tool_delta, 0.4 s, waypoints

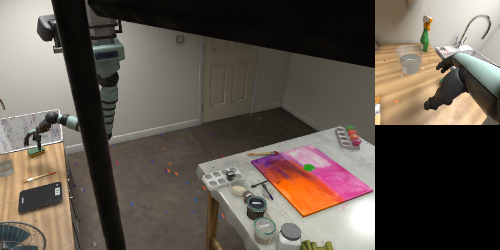R -961 1052 1512, -19 93 -31, -92 -5 39, 87, tips 15 -4 125, 25 98 125, 5 98 125, -11 40 66, -27 38 59. Base. Camera 2085, 0 51 86, 100 0 0

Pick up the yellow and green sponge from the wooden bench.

R356527462477513545499t500500500i500501500m500500500r500500500l500500500
